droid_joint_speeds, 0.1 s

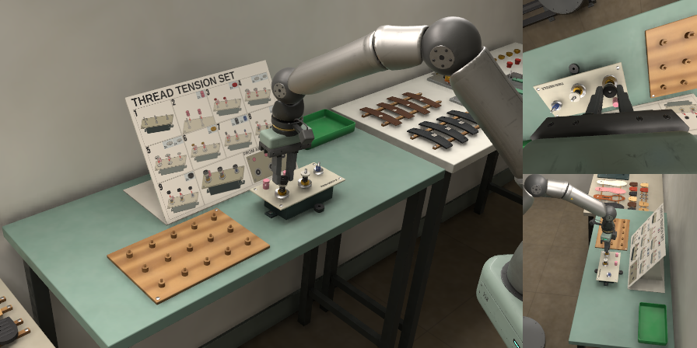R joints 27 38 -15 86 11 57 21, 503 -354 957, 0 0 -100, 91 40 0, 25. Torso joints 516. Base. Camera 745 866 1685, -13 -85 -50, -99 13 4

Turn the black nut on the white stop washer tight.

[-0.04, 0.01, -0.06, 0.00, 0.04, 0.01, 0.21, 0.85, 0.000, 0.000, 0.000, 0.00]
